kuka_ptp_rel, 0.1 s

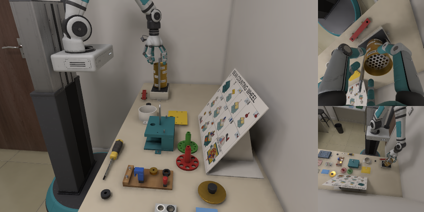R joints -35 16 125 0 39 38, 407 243 228, 0 0 -100, 100 -4 0, 109, tips 0 -33 146, 36 -12 147, 45 62 147, -46 63 146, -35 -11 147. Torso joints 730. Base. Camera 517 -1007 525, -6 90 -44, 100 6 -1

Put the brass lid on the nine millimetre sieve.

PTP_REL {A1 0.43, A2 -2.12, A3 -0.48, A4 0.02, A5 2.61, A6 -0.45}
GRIP(96.6)
SET_middle({middle_x -2.4, middle_y -2.9, middle_z 0.0})
SET_ring({ring_x 2.2, ring_y -2.9, ring_z 0.0})
